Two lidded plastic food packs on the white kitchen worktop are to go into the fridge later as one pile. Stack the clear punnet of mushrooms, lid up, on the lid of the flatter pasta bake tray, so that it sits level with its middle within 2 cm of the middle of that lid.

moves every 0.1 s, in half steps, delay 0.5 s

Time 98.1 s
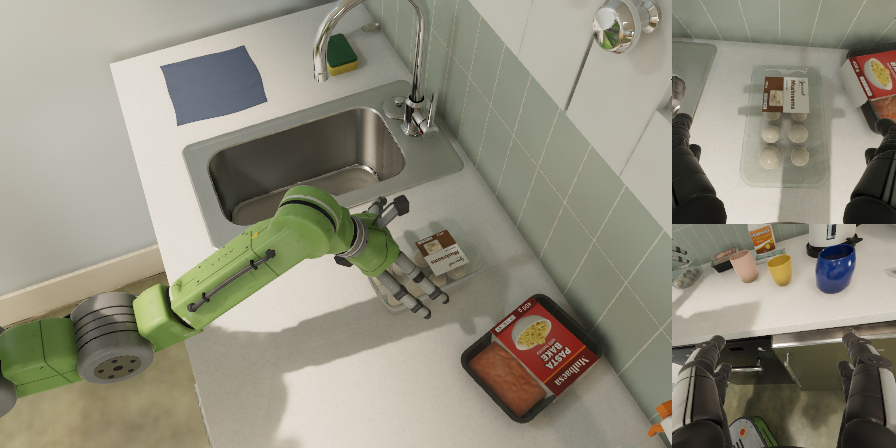C555 R453708207571555544539521410126t518426647i518574647m482574647r482426647e345698218 L521708381557578525541500409126t518597631i518403632m482403632r482597632e417686339

Lt500499500i500503501m500503501r500497501
Li500499500m500499500r500501500
Lt500502499
hold
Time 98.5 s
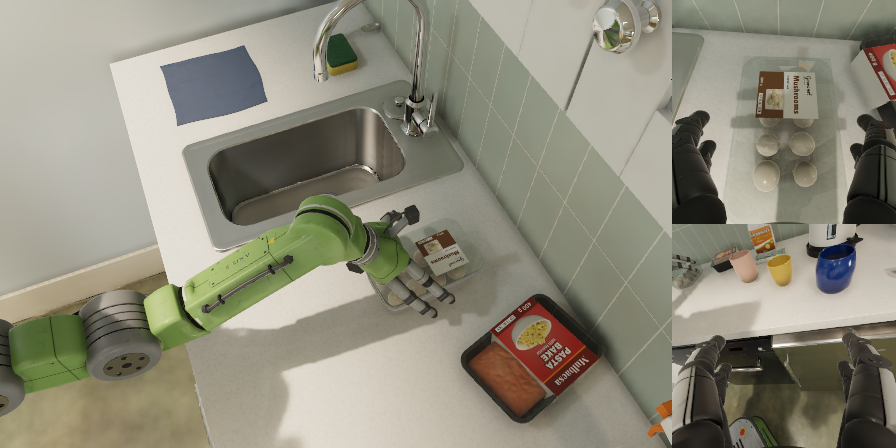C555 R453709207571555544539521410126t518426647i518574647m482574647r482426647e345698218 L524717382557578525540500409126t518586639i518413639m482413639r482587639e419687340

hold
hold
hold
hold
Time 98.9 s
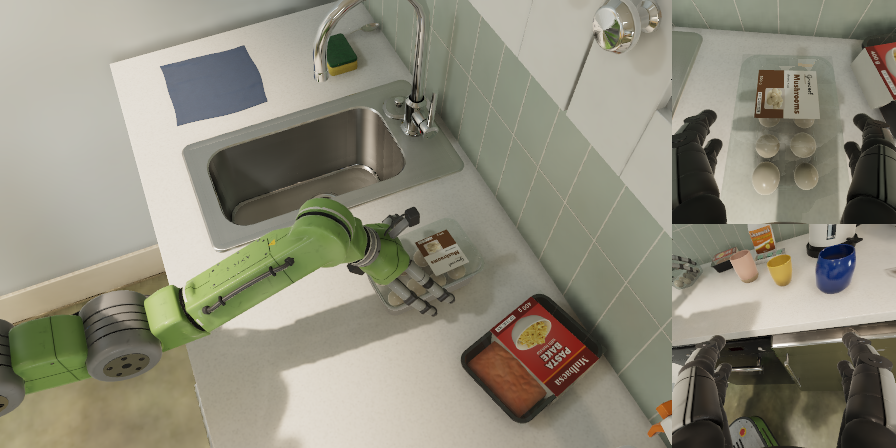C555 R453708207571555544539521410126t518426647i518574647m482574647r482426647e345698218 L525718382557578525540500409126t518583640i518418641m482418641r482582641e419687340

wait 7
Lt500498502i500503502m500503502r500497502
Lt500495504i500507504m500507504r500493504
Lt500494504m500507504
Lt500495503i500507504m500507504r500494504
Lt500496502i500506503m500506503r500499500
Li500505502m500506502
R498498499 L498498501t500497501i500505501m500505501
Lt500497501m500505500
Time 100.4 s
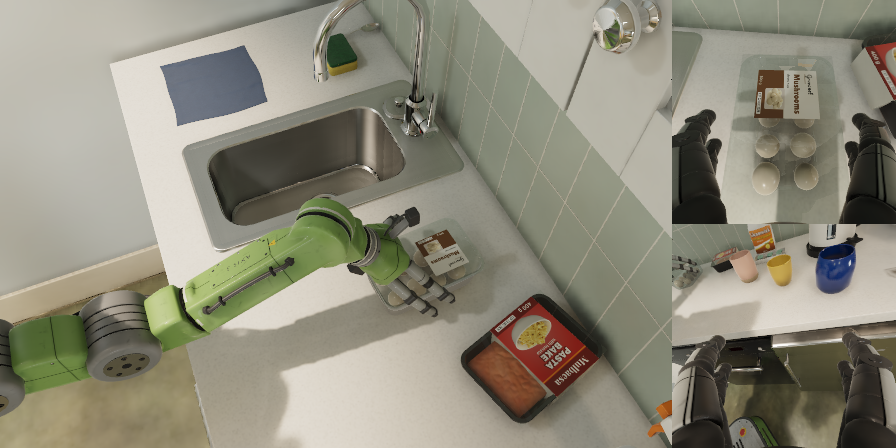C555 R453709207571555544539521410126t518426647i518574647m482574647r482426647e345698218 L525718382557578525540500409126t518581643i518419643m482419643r482581643e419687340

Lt500497501i500505500m500505500r500501500
Lt500497500i500505500m500505500r500502499
Lt500497500i500505500m500505500
Lt500495500i500505500m500505500
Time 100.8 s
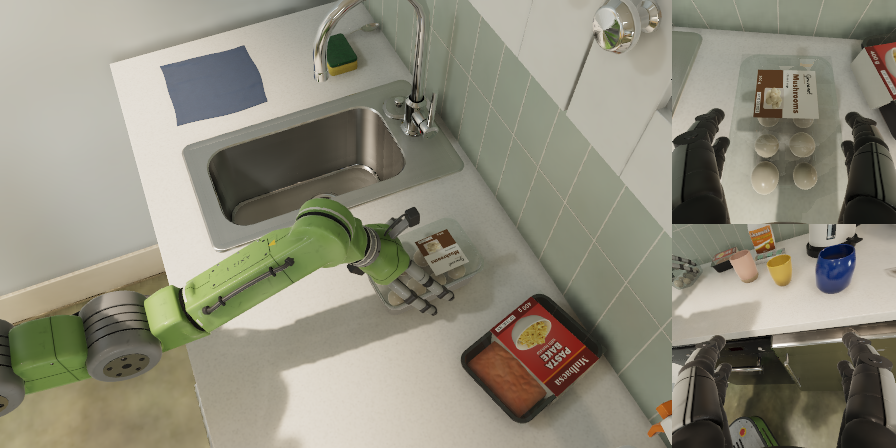C555 R453709207571555544539521410126t518426647i518574647m482574647r482426647e345698218 L525718382557578525540500409126t518576646i518426646m482427646r482579644e419687340

Li500505500m500505500
Lt500496500i500505500m500505500
Lt500501500i500501500m500499500
Lt500496502i500506502m500505502r500494503
Lt500491503i500514502m500512502r500487505
Lt500486503i500520502m500520502r500481506
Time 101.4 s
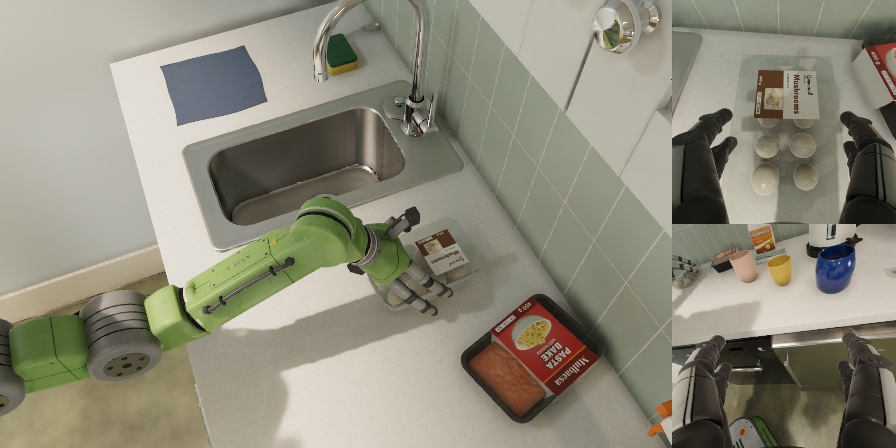C555 R453708207571555544539521410126t518426647i518574647m482574647r482426647e345698218 L525718383557578525540500409117t518569647i518436647m482436647r482581643e419687340

Li500519502m500517502r500486505
L498488499m500514502r500489504
L498476499i500519502r500491504
L501456496
L504436493
L515422479
